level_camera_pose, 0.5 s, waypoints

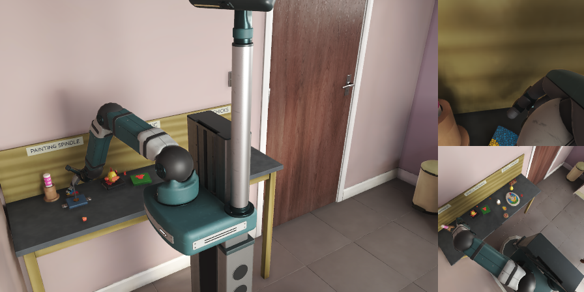R -688 885 1478, -66 75 -6, -8 0 100, 31, tips 15 15 125, 15 79 126, 6 43 74. Base. Camera 924, 0 42 91, 100 0 0
R328721620434575494492500600031t500500500i500500500m500500500 B500500500

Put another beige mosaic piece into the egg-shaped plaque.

R328727619434575494492501600032
